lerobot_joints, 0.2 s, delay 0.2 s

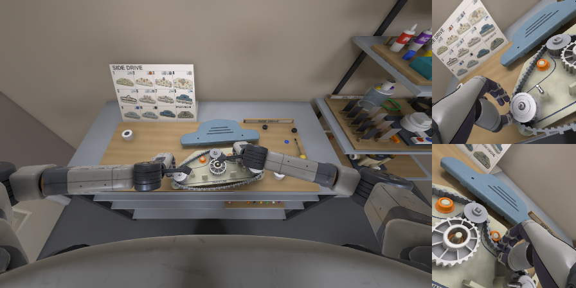R joints 43 38 -77 113 15 -74 71, 481 -96 54, 0 0 -100, 99 10 0, 0, tips 15 39 124, 24 54 125, 5 51 124, -11 43 56, -22 41 51. L joints 54 55 -95 131 13 -80 95, 410 183 80, 0 0 -100, -99 -11 -1, 21, tips 15 -29 124, 23 -65 125, 6 -65 125, -10 -40 66, -22 -39 60. Torso joints 755. Base. Head 0 54. Camera 123 0 676, 58 0 -81, 0 -100 0
{"right_j1.pos": 42.8, "right_j2.pos": 38.2, "right_j3.pos": -76.9, "right_j4.pos": 113.3, "right_j5.pos": 15.2, "right_j6.pos": -74.0, "right_j7.pos": 71.2, "right_grip.pos": 0, "right_thumb_x.pos": 15.4, "right_thumb_y.pos": 39.2, "right_thumb_z.pos": 123.6, "right_index_x.pos": 24.0, "right_index_y.pos": 54.2, "right_index_z.pos": 125.0, "right_middle_x.pos": 4.9, "right_middle_y.pos": 50.6, "right_middle_z.pos": 123.8, "right_ring_x.pos": -10.6, "right_ring_y.pos": 42.6, "right_ring_z.pos": 55.8, "right_little_x.pos": -21.9, "right_little_y.pos": 41.5, "right_little_z.pos": 50.9, "left_j1.pos": 54.2, "left_j2.pos": 54.7, "left_j3.pos": -95.4, "left_j4.pos": 131.0, "left_j5.pos": 13.1, "left_j6.pos": -79.8, "left_j7.pos": 94.7, "left_grip.pos": 22, "left_thumb_x.pos": 14.9, "left_thumb_y.pos": -28.5, "left_thumb_z.pos": 124.3, "left_index_x.pos": 23.5, "left_index_y.pos": -64.8, "left_index_z.pos": 125.0, "left_middle_x.pos": 6.2, "left_middle_y.pos": -64.9, "left_middle_z.pos": 125.5, "left_ring_x.pos": -9.8, "left_ring_y.pos": -40.0, "left_ring_z.pos": 66.1, "left_little_x.pos": -21.6, "left_little_y.pos": -38.9, "left_little_z.pos": 59.9, "t1.pos": 755.0, "forward.pos": 0.0, "left.pos": 0.0, "turn_left.pos": 0.0, "pan.pos": 0.0, "tilt.pos": 54.5}

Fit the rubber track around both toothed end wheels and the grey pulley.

{"right_j1.pos": 42.8, "right_j2.pos": 38.2, "right_j3.pos": -76.9, "right_j4.pos": 113.3, "right_j5.pos": 15.1, "right_j6.pos": -74.0, "right_j7.pos": 71.2, "right_grip.pos": 5, "right_thumb_x.pos": 15.2, "right_thumb_y.pos": 34.8, "right_thumb_z.pos": 123.8, "right_index_x.pos": 24.0, "right_index_y.pos": 58.7, "right_index_z.pos": 125.2, "right_middle_x.pos": 4.8, "right_middle_y.pos": 54.9, "right_middle_z.pos": 124.2, "right_ring_x.pos": -10.6, "right_ring_y.pos": 42.6, "right_ring_z.pos": 55.8, "right_little_x.pos": -21.4, "right_little_y.pos": 41.4, "right_little_z.pos": 51.2, "left_j1.pos": 54.2, "left_j2.pos": 54.7, "left_j3.pos": -95.4, "left_j4.pos": 131.0, "left_j5.pos": 13.1, "left_j6.pos": -79.9, "left_j7.pos": 94.7, "left_grip.pos": 22, "left_thumb_x.pos": 15.1, "left_thumb_y.pos": -28.2, "left_thumb_z.pos": 124.5, "left_index_x.pos": 23.4, "left_index_y.pos": -64.7, "left_index_z.pos": 124.7, "left_middle_x.pos": 6.1, "left_middle_y.pos": -65.5, "left_middle_z.pos": 125.6, "left_ring_x.pos": -9.9, "left_ring_y.pos": -40.0, "left_ring_z.pos": 65.8, "left_little_x.pos": -21.3, "left_little_y.pos": -38.8, "left_little_z.pos": 59.9, "t1.pos": 755.0, "forward.pos": 0.0, "left.pos": 0.1, "turn_left.pos": 0.0, "pan.pos": -0.2, "tilt.pos": 54.4}
